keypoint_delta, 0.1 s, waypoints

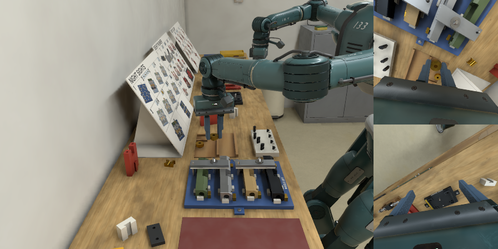R 295 388 1364, 0 100 0, -35 0 -93, 110. L 57 424 871, -1 100 0, -99 -1 -13, 25. Base. Camera 510, -2 41 91, 100 6 0

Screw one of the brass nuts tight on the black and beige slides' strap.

R500500500500499500500499500 L571499432527500504478499494 B500500500
